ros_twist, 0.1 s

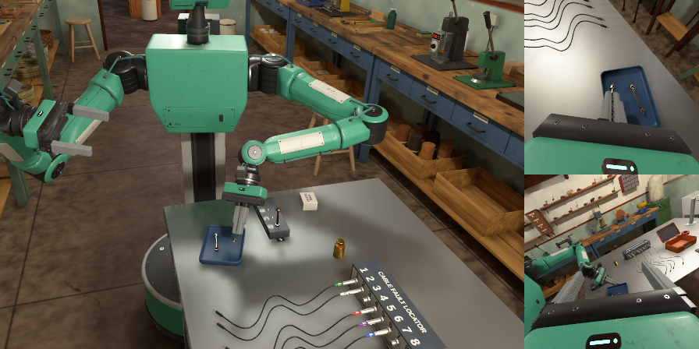R 674 -195 381, 7 98 -17, 97 -10 -20, 110. L 602 112 59, 61 -20 -77, -44 -89 -11, 2. Camera 1544 65 792, -85 9 -51, 9 100 4

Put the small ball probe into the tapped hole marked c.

right_twist: {linear: {x: 0.000, y: 0.000, z: 0.000}, angular: {x: 0.00, y: 0.00, z: 0.00}}
right_gripper: {position: 0.110}
left_twist: {linear: {x: -0.065, y: 0.069, z: 0.094}, angular: {x: 0.94, y: 0.81, z: -0.60}}
left_gripper: {position: 0.000}
